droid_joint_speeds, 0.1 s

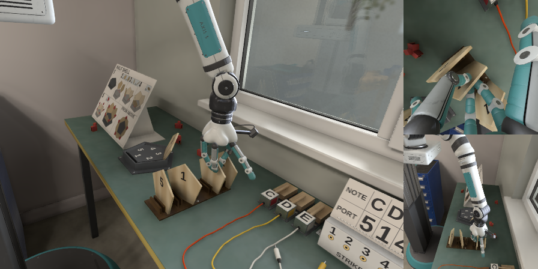R joints 39 77 77 0 26 142, 504 -355 99, 0 0 -100, -100 2 0, 4, tips 0 -11 147, 113 -36 129, 6 7 148, -7 7 148, -111 -36 131. Torso joints 986. Base. Camera 50 -834 486, 58 71 -40, 79 -60 7

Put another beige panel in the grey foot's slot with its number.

[0.00, -0.10, 0.09, 0.00, 0.01, 0.00, 0.92, 0.000, 0.059, -0.064, -0.019, 0.006, 0.015, -0.033, -0.051, -0.054, 0.033, -0.047, -0.054, 0.027, 0.010, 0.021, 0.001, 0.000, 0.000, 0.00]
